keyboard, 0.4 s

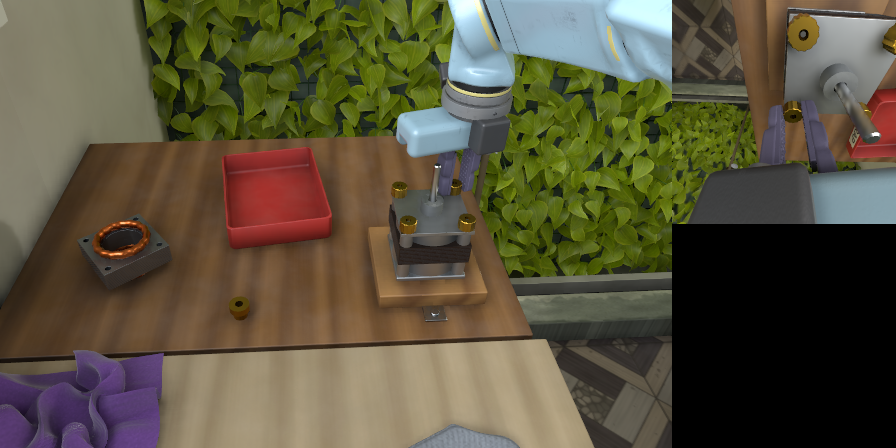R 143 357 517, 0 100 0, -95 0 -32, 16. Camera 463, 0 63 77, 100 -1 0

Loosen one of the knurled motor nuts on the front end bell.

> a3 w4 q32 x16
